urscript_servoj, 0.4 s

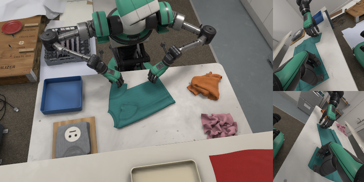R joints 90 87 -61 136 107 -60 -24, 432 -186 32, 1 0 -100, 36 93 0, 30, tips 15 24 125, 21 69 126, 4 69 125, -13 70 122, -27 72 109. L joints 96 57 -67 127 94 -66 -11, 457 62 33, -1 0 -100, -22 98 1, 30, tips 15 -24 124, 21 -70 125, 4 -70 125, -13 -70 122, -27 -72 109. Torso joints 61. Base. Camera 1168 -263 1093, -51 15 -85, 25 97 2
servoj([1.5707, 1.5237, -1.0685, 2.3661, 1.8599, -1.0400, -0.4224]) # right
rq_move(175) # right
set_thumb([0.015, 0.024, 0.125]) # right
set_index([0.021, 0.069, 0.126]) # right
set_middle([0.004, 0.069, 0.125]) # right
set_ring([-0.013, 0.070, 0.122]) # right
set_little([-0.027, 0.072, 0.109]) # right
servoj([1.6776, 0.9987, -1.1615, 2.2166, 1.6426, -1.1571, -0.1848]) # left
rq_move(174) # left
set_thumb([0.015, -0.024, 0.124]) # left
set_index([0.021, -0.070, 0.125]) # left
set_middle([0.004, -0.070, 0.125]) # left
set_ring([-0.013, -0.070, 0.122]) # left
set_little([-0.027, -0.072, 0.109]) # left
set_torso([0.061])
set_base([0.000, 0.000, 0.0000])

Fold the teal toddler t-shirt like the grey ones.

servoj([1.5623, 1.5216, -1.0739, 2.3643, 1.8615, -1.0366, -0.4432]) # right
servoj([1.6674, 0.9976, -1.1646, 2.2131, 1.6450, -1.1539, -0.2086]) # left
set_index([0.021, -0.069, 0.126]) # left
set_middle([0.004, -0.069, 0.124]) # left
set_little([-0.027, -0.073, 0.109]) # left
set_base([0.000, 0.000, 0.0001])
